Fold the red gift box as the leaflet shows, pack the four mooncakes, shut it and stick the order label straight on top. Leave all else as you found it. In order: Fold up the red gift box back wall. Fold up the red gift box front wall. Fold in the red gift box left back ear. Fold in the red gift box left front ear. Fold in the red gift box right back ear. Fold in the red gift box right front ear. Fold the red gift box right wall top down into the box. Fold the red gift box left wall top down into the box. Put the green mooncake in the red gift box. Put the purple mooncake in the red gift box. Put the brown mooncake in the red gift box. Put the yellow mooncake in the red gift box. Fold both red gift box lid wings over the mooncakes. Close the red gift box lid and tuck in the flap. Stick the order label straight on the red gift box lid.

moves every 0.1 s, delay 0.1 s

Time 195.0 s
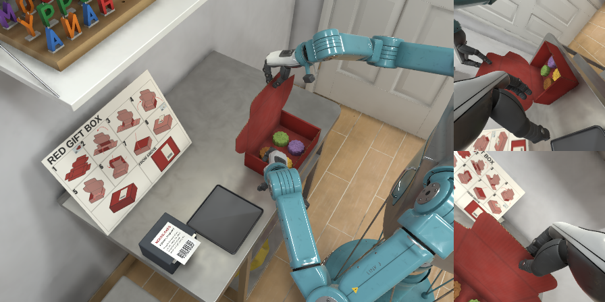C553 R533710475488599507415486550000t515537624i521551626m504551625e617697494 L526740414465591524470514406075t515498625i521409626m504408626e553716313

Ri499490496m500495498
hold
Ri499490496
Rm501494497
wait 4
R500500500501500502500
R502502499507500511500
R506505497512500521500
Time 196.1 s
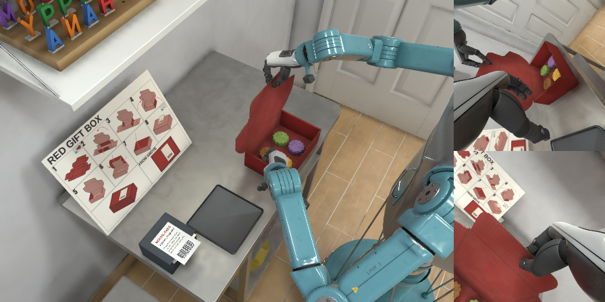C553 R533710475487599508415485550000t515539624i521551625m504550625e617697494 L526740414465591524470514406075t515498625i521409626m504408626e553716313

R510509495515500526500
R512513493516500527500
R513517492516500527500
R513521492515500527500e528529501
R510525494515500526500e525527498 L499500501
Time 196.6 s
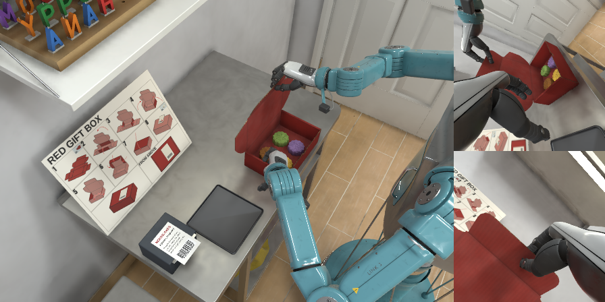C553 R536712473445577532433436539000t515540623i521552626m504551626e630711498 L526740414465591525470514406075t515498625i521409626m504408626e553716313

R507526496516500526500e521525493
R504527498516500526500e515523490
R502526499516500527500e507519486
R499527501515500527500e498516481
R497526502514500524500e491512478
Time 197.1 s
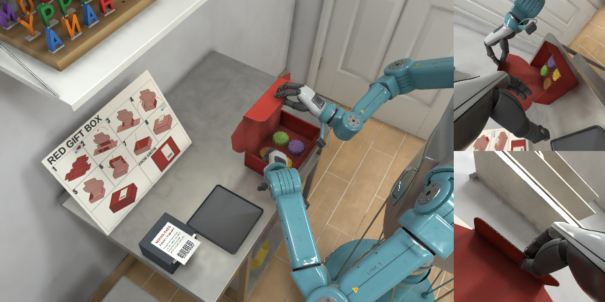C553 R539721471418530548474405515000t515539624i521551625m504551626e639723494 L526740414465591524470514406075t515498625i521409626m504408626e553716313

R498518501509499515500
hold
hold
hold
hold
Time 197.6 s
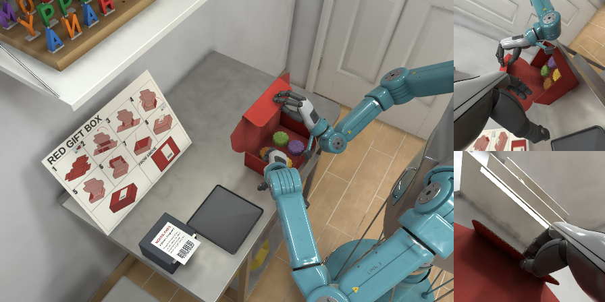C553 R538726472413501550499400501000t515539624i521552626m504553626e636726488 L526740414465591525470514406075t515498625i521409626m504408626e553715313

R501497499493500488500t501507498i500494498m500495498
R504488498488500479500t501500500i500499500m500499500
R505485497487500478500t500499500i500501500m500501500
R504485498489500481500t500499500i500501500m500502500
R502485498490500483500t500499500i500502500m500503500e499490510
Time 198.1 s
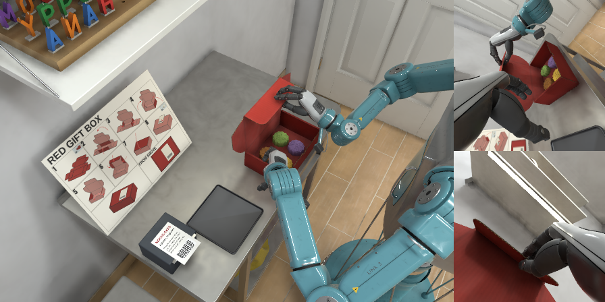C553 R540721470419534547471406518002t515537624i521553626m504554626e640725494 L526740414465591525470514406075t515498625i521409626m504408626e553716313

R503484498491499484500t500498500i500503500m500503500
R508482494493499488500t500492499i500514500m500510499
R514480490496500493500t500486500i500516499m500513499
R516479488497500495500t500482500i500517499m500514499
R515480489497500495500i500512500m500513500
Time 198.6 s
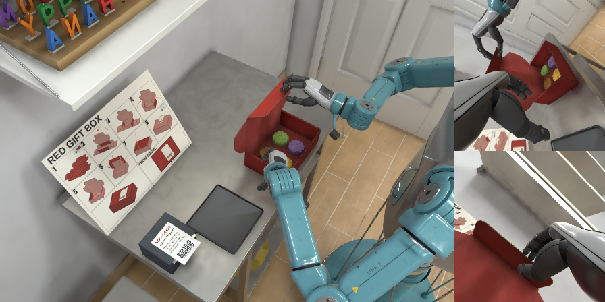C553 R545713467427554542454416527025t515527624i521567626m504566625e639721496 L526740414465591525470514406075t515498625i521409626m504408626e553715313

R509488494t500494500
hold
R500500500
hold
R503501502502499498500 Lt500499500i500502500m500502500
R517510511512491490500e523485528 Lt500493500i500507500m500508500
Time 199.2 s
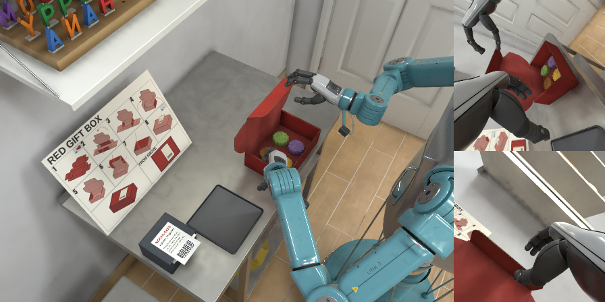C553 R548709465429557541451418529044t515517624i521577626m504576625e637721495 L526740414465591524470514406075t515498625i521409626m504408626e553715313

R533519522522483482500e547471548 Lt500490500i500511500m500512500
R542524528526479477500e562460551 Lt500490500i500511500m500512500
R541525528527478476500e564454543 L500500501500501501500t500490500i500504500m500506500
R529525528527476478500 L496499507501505506500t500498500i500505500m500504500
R515526529525473479500 L493497515502510512500t500498500i500503500
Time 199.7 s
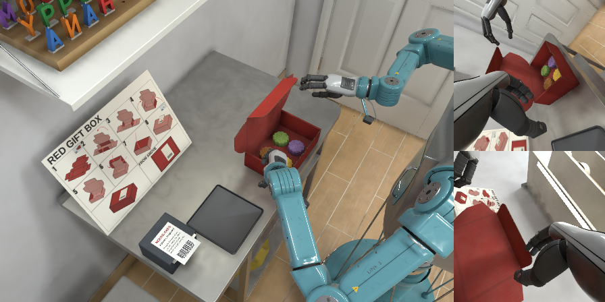C553 R564719475435562544426435482044t515518624i521577626m504576625e661705515 L526740414465590525470514406051t515487625i521421626m504421626e553715313

R503525531524471479500 L491494522503514517500i500502499m500502499
R496524531523470481500 L489493526504517520500t500491499i500505499m500504499
R494522529521472483500 L489494525504517520500t500499500i500501500m500501500
R493520526520474484500e480451504 L489495523504516519500t500499500i500499501m500499500
R495512520514481489500e480460501 L492496517503511514500t500502500
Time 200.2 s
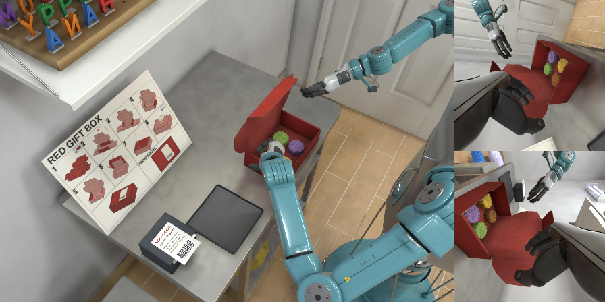C553 R567732491436566540436483425044t515518624i521577626m504576625e673682523 L521737426448575541444506418040t515481624i521426625m504425625e549717321

R497504511506492495500 L496498508501505506500i500499500m500499500
hold
hold
R500500500
hold
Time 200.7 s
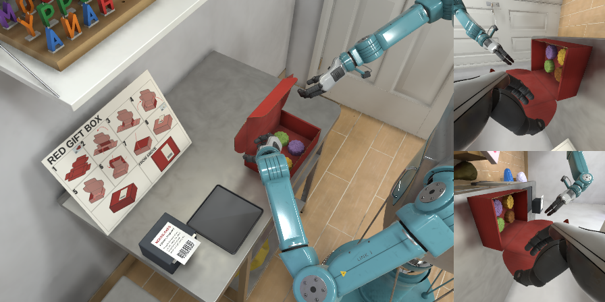C553 R565735496436567538449499414044t515518624i521577626m504576625e667672523 L518735431444567548435500424044t515483624i521424625m504423625e548717325

hold
hold
R500500501
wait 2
R499500501 L499501501
R492500506501498500500 L492501505500502501500
R485501511501496500500 L485501511501503501500
R481502514500496500500 L480501513501503500500
R482502514500495501500 L481501513500505500500
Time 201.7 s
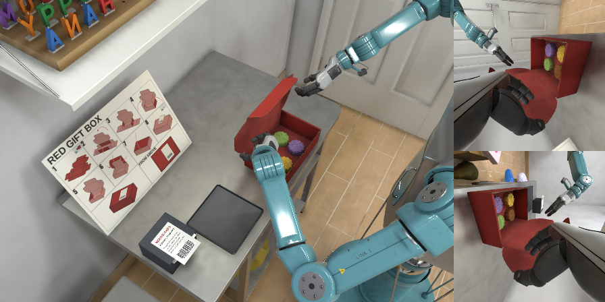C553 R562736498435567536451500413044t515518624i521577626m504576625e664668523 L515736433445567550433500426044t515483624i521424625m504423625e547717327

R486500510500488501500 L486500509500512500500
R491499507500480501500e469472488 L492501505500520500500
R494498506500477501500e473486490 L493500503501523500500
R496501503499478499500e477499493 L495499505501522500500
R493501496499486499500e484505495 L502499510501514500500e495497515
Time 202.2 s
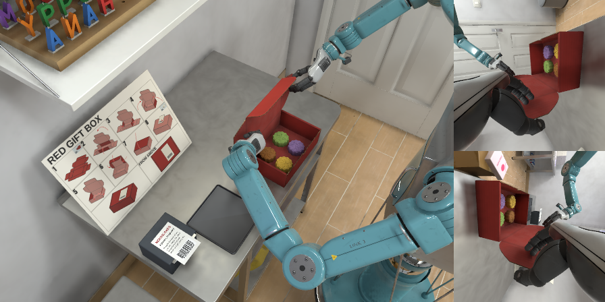C553 R555736503427566518476499403044t515518624i521577626m504576625e649657518 L509736438460567563416501446044t515483624i521424625m504424625e543715338

R491502488500497499500 L508500513500503500500e499499510
R493499484500512500500 L512500510499488501500
R498499484500525500500 L514501505498475501500
R502501485501530500500 L515501503499470500500
R502500485501529499500 L515499505500470500500t500498500
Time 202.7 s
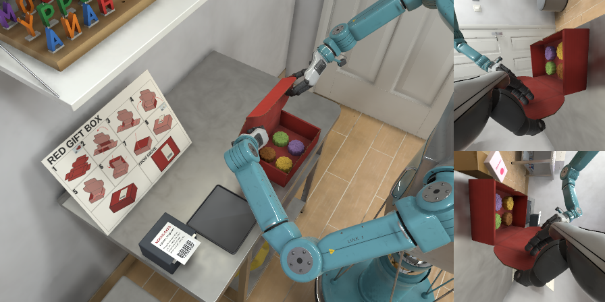C553 R552736498429567522470499405045t515516624i521577626m504576625e648660518 L512737442456567559420500441046t515484624i521424625m504424625e543715339

R500499487501526499500e512543506 L513499507501474500500e511515503
R498499489501522500500e499533500 L512499508501478501500t500495500e513519512
R497499488501520501500t501504500e489524496 L511499507500480501500t500495500e513520517
R496500487500518501500t501504500 L511500507500482500500t500494500
R494500484500510501500t501504500 L512500510500489500500
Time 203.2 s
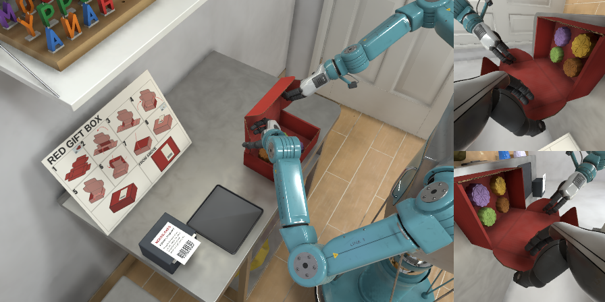C553 R552736492449567554428501430046t515516624i521577626m504576625e650680520 L519736444432567532457499410046t515484625i521424625m504424625e550724342

R493500482t501504500 L514500512500497500500
R495500487500499500500 L509500508t501497500
L503500503
hold
Lt501499499
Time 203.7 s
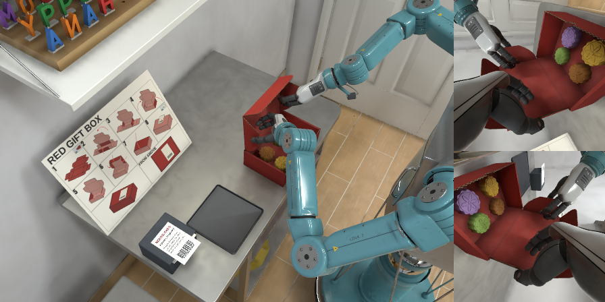C553 R550736486451567557425501434043t515518624i521577626m504576625e646681518 L523736448431567528462499407043t515481625i521424625m504424625e551726346

Li500503500m500503500
R499500499500499500500t500501500 L500501500500501500500t501500500i500505500m500505500
R499500498500498500500 L500501500500502500500t500501500i500505500m500505500
R499500498500498500500 L500500499500503500500i500505500m500505500
R499500498500498500500 L499500499i500505500m500505500
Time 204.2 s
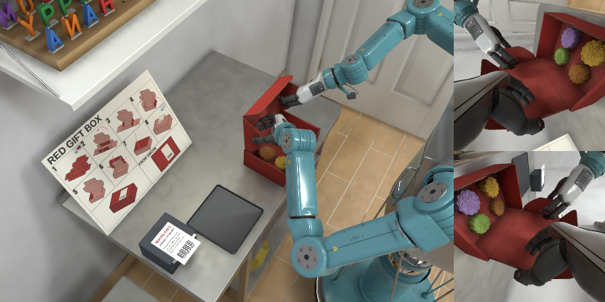C553 R550736486450567556426501433043t515518624i521577626m504576625e646681518 L523736448431567529460499408039t515482624i521429625m504429625e551726345

R499500498500497500500t500501500 L499501500500502500500i500505500m500505500
R499500497500497500500 L500501500500502500500i500505500m500505500
R499500497500498500500t500501500 L500500500501503500500i500505500m500505500
R499500497500498500500t500501500 L500500500501503500500i500506500m500505500
R499500498500498500500 L499501499500502500500i500506500m500505500
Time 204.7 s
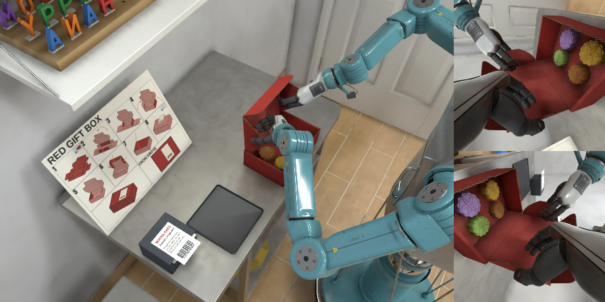C553 R550736484448567554429501430044t515518625i521577626m504576625e646681518 L523736448433566532456500410033t515483624i521436626m504436625e550725344

R499501498499497500500t500500499 L499501500500502501500i500506500m500505500
R499500497 L500500500500502501500i500506500m500505500
R499500498500498500500 L500500500500502500500i500506500m500505500
R499500497500497500500 L499500500500503500500i500506500m500506500
R499500497t500502500 Li500505499m500506499
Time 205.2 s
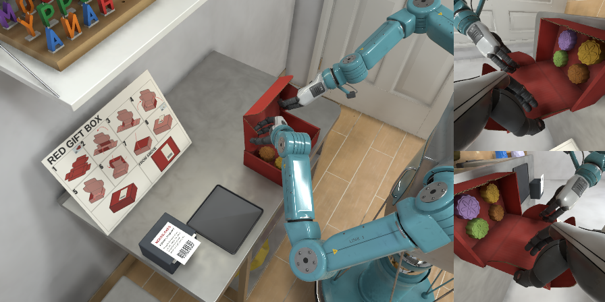C553 R549736483446567551432501427045t515516624i521577626m504576625e646680518 L523736448433566535453499412024t515483624i521445626m504443626e549724343

R499500499500499500500 L500501499500501500500t500495500i500502499m500500499
Rt500503501 Lt501491499i499503498m500500499
R500500500 L500500500t501488499i499504498m500500499
Lt501489498i499504498
Lt501490499i500505499m500504499
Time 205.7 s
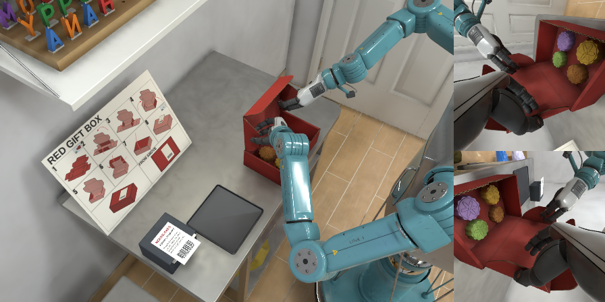C553 R549736482445567550433501425045t515517625i521577626m504576625e646680518 L523736447434566536451499413013t515477624i521451624m504447624e549724342

Lt500493499i500504500
Lt500494499i500504499m500504499
Lt500494499i500505498m500504500
Rt500502499 Lt500494499
R506505496504500506500 L506505496504500505500m500503500
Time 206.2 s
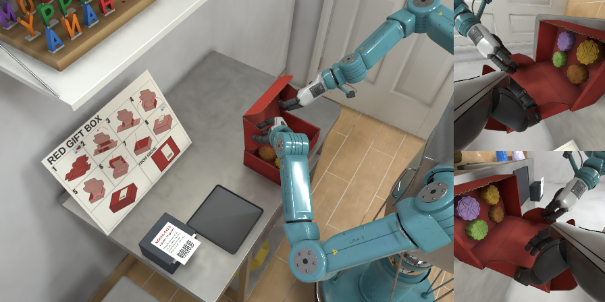C553 R549736482445567550433501425044t515517625i521577626m504576625e646680518 L523736447434566536451499413000t516469623i521456623m504452623e549724342

R514513490510500514500 L515511489510500513500t500493499
R520518485514500519500 L521517485513500518500m500502500
R521520485515500521500e519550491 L521521485514500520500t501492498
R519523487515500521500t501501500e518547487 L519524487514500520500m500502500
R516526487514500521500e515546484 L517527488514500520500t502492498m500503499
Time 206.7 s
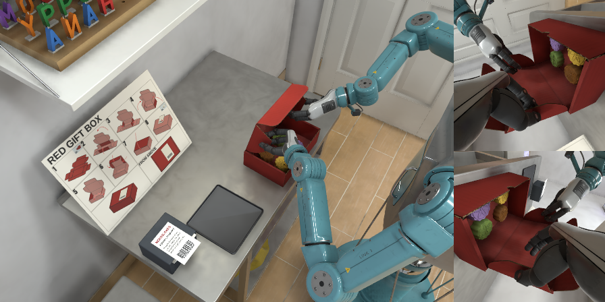C553 R557742477430538561434497425043t514518624i521577626m504576625e655703515 L531742442420538547451504413000t515469624i521456623m504454624e568736328

R512521490510500515500e510534486 L513522491510500516500
R506511495505500507500 L506512495
L501504499
Rt501500500
hold
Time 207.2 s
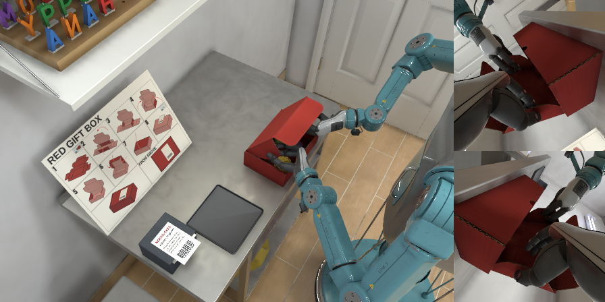C553 R560748474425518564434495425044t515518624i521577626m504576625e657712512 L535748439415517550450505414000t515469624i521456623m504455624e580741325

hold
hold
R511499494t500498501i500503500m500503500
R523498488t500491501i500508500m500509500
R528498486t500487500i500510500m500511500 Lt503491498
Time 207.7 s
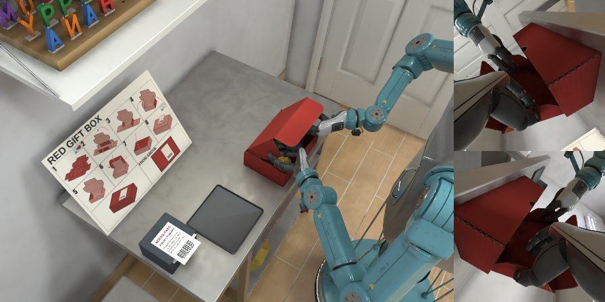C553 R562748473425518564434495425046t515516624i521577626m504577625e658712512 L535748439415517550450505414000t515469624i521456623m504455624e580741325

R528497491498500499500
R532492513487500494500t500496499e534477516
R536485536474501488500e554453525
R530478541467505486500t500502500e553446521
R518473532465511486500
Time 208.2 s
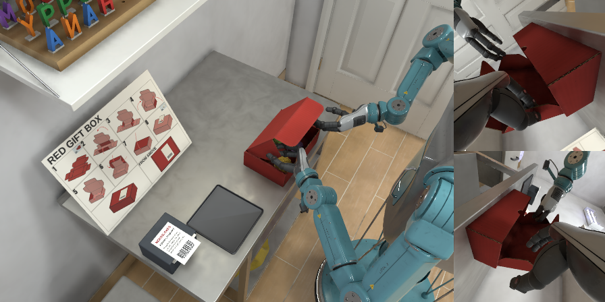C553 R581744479430542557432484428067t515505624i521587626m504587625e680698519 L535748439415517550450505414000t515468624i521456623m504455624e580741325

R500467518465517487500
R488464507467521487500
R482463503467524485500
R481462502465526483500e463471506
R478468497467528482500e453473502
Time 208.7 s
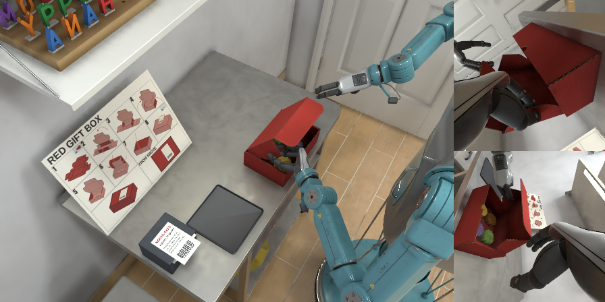C553 R580729485459583538410470467066t515506624i521587626m504588625e677686522 L535748439415517550450505414000t515468624i521456623m504455624e580741325

R473478491471530479500e439478495
R468490482476532476500e424484485
R465499476480533473500e418488474
R463505473482532471500e422492465
R463507472483531472500
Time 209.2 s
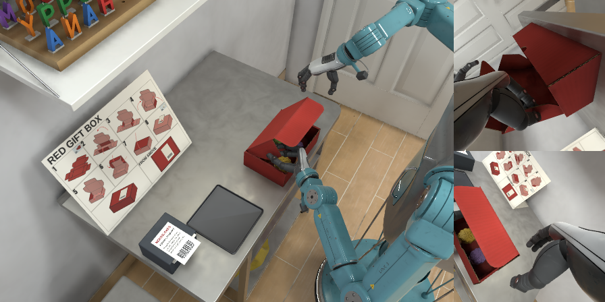C553 R567720477509600499405509531066t515506624i521587626m504588625e642675517 L535748439415517550450505414000t515468624i521456623m504455624e580741325

R465513469489522481500
R466521466496509492500
R477524475 Lt504491497m501503498
R490522489
R498515500500500502500
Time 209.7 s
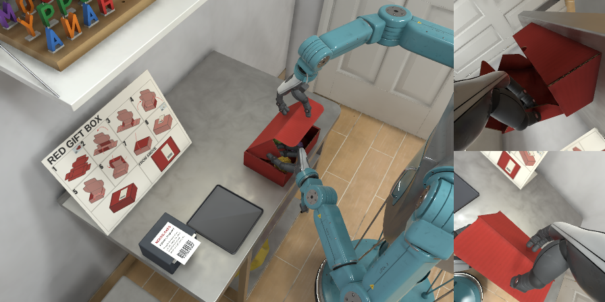C553 R551728460534591476427542554066t515506624i521587626m504588625e615677497 L535748439415517550450505414000t516468624i521456623m504455624e580741325

hold
hold
R503505498503500503500 Lt502492498
R506508495505500506500 Lt501496499i499502499m500501499
R508510493505499508500 Lt500501500i500499500m500499500
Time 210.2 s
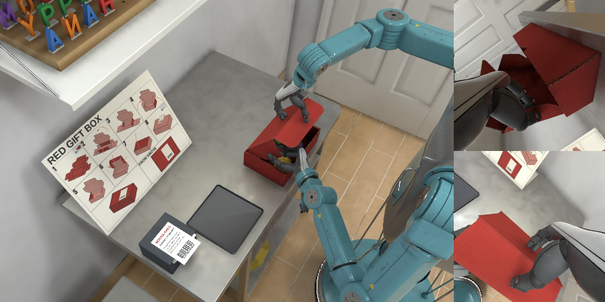C553 R551732459530593479425537555066t515506624i521587626m504588625e616680498 L535749439415518550450505414000t516468623i521456623m505455624e580741325

R508510494505499507500t499500500i500500499m500499500
R506507496503499504500 Lt499501500i501498500m500498500
Lt499502500i501497500m500498500
R501502500500500500500 Lt499503499i501495500m500496500
R500501500m500499500 Lt499509500i501484501m500484501
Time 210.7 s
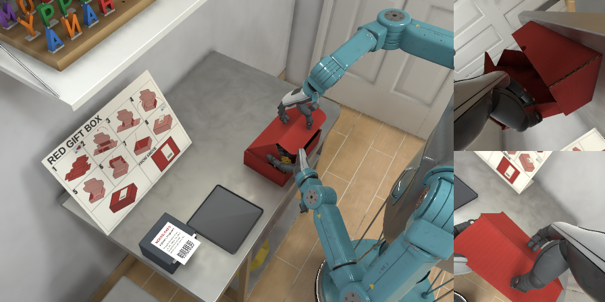C553 R553735458522596484422527556067t515506624i521587625m504588625e618681500 L535748439415518550450505414003t517472624i522454623m505453624e580741325

Lt499515500i501477502m500479501
Lt499515501i500479502m500477501
Rt500501500 Lt499508501i498485501m500485501
Rm500499501 Lt500501500i498492500
Lt500497500
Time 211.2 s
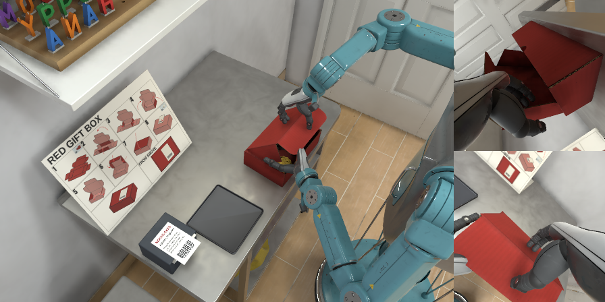C553 R553735458522596484422527556067t515506624i521587625m504588625e618681499 L535748439415517550450505414045t515488624i522428625m504427625e580741325

Lt500496500
L509500493t500496500
L520500484
L526500478m500499500
Rm501499500 L526500477
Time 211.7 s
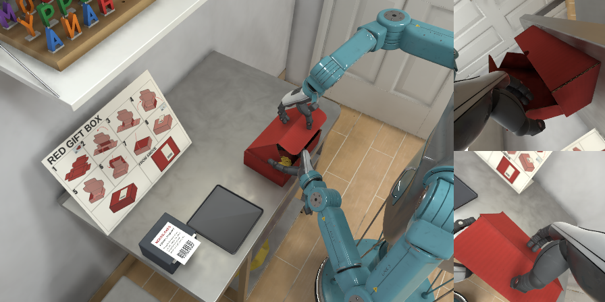C553 R553735458522596484422527556066t515506624i521587625m504587626e618681499 L539748436415518550450505414044t515483624i521424625m504424626e584741321

L508498468498502491500
Rm500499499 L486496457494504481500
L470496461491504475500
L464497474488503474500
L460500493487501475500e440450503
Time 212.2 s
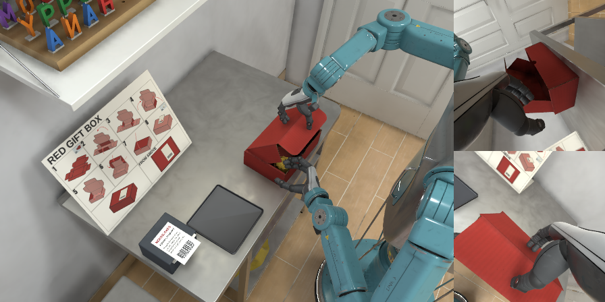C553 R553735457522596484422527556066t515506624i521587625m504587625e618681499 L538748417427545551447511416044t515483624i521424625m504423626e566718301

Rt501500500 L457502508486498477500e455474524
L457503518485498478500e462490539
L455503523484499477500e464495549
Rm500500501 L457505529486500477500
L464507539488501482500
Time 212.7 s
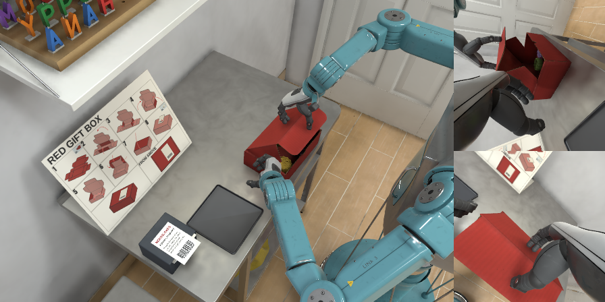C553 R553735458522596484422527556066t515506624i521587625m504587625e618681499 L517751421450579534453508412044t515483624i521424625m504423626e548711316

L471510545490503487500
Rm500501500 L476513547491503491500
L482513546493503493500
L498513543495502495500
L513512541
